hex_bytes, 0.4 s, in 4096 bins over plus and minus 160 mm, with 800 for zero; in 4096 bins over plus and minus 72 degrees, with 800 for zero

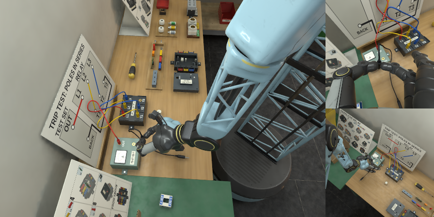R -64 701 312, -69 69 24, 49 20 85, 5, tips 0 -16 159, 30 94 177, 0 11 161, -30 94 177. Camera 872, 1 85 53, 100 -1 0

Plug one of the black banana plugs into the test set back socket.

7EE840AC889895B661FFF800800800800800800800800800800800800
